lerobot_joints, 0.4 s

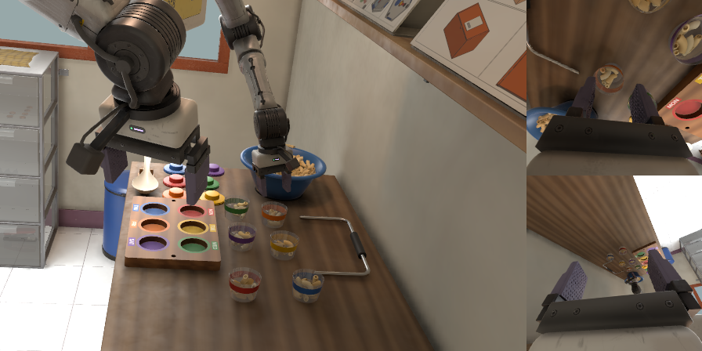R joints 46 113 -70 123 113 -60 -84, 255 -507 472, 2 31 -95, -100 7 0, 94. L joints 2 58 -60 112 19 -57 6, 256 322 121, 19 3 -98, -83 -54 -18, 54. Torso joints 630. Base. Camera 503 -1142 775, -17 91 -39, 96 24 13
{"right_j1.pos": 46.0, "right_j2.pos": 113.4, "right_j3.pos": -70.0, "right_j4.pos": 122.9, "right_j5.pos": 112.8, "right_j6.pos": -60.2, "right_j7.pos": -83.6, "right_grip.pos": 100, "left_j1.pos": 1.7, "left_j2.pos": 58.5, "left_j3.pos": -60.2, "left_j4.pos": 111.9, "left_j5.pos": 18.6, "left_j6.pos": -57.2, "left_j7.pos": 6.0, "left_grip.pos": 57, "t1.pos": 630.0, "forward.pos": 0.0, "left.pos": 0.0, "turn_left.pos": 0.0}

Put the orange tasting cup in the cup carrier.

{"right_j1.pos": 46.0, "right_j2.pos": 113.5, "right_j3.pos": -70.0, "right_j4.pos": 122.9, "right_j5.pos": 112.8, "right_j6.pos": -60.2, "right_j7.pos": -83.6, "right_grip.pos": 100, "left_j1.pos": 6.6, "left_j2.pos": 56.3, "left_j3.pos": -62.0, "left_j4.pos": 98.4, "left_j5.pos": 37.6, "left_j6.pos": -53.9, "left_j7.pos": -5.7, "left_grip.pos": 92, "t1.pos": 630.0, "forward.pos": 0.0, "left.pos": 0.0, "turn_left.pos": 0.0}
